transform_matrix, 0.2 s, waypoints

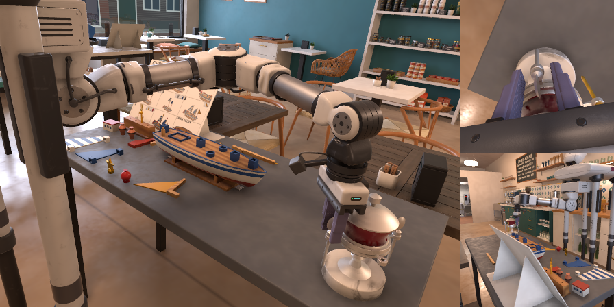R 472 -498 123, 2 -1 -100, 72 69 1, 32. Base. Camera -87 -639 502, 75 53 -40, 60 -79 8
matrix: -0.690 0.724 0.016 0.472 0.724 0.690 -0.009 -0.498 -0.018 0.006 -1.000 0.123; gripper: 0.032
base: 0.000 0.000 0.000

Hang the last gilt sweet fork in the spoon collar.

matrix: -0.690 0.724 0.016 0.472 0.724 0.690 -0.009 -0.498 -0.018 0.006 -1.000 0.132
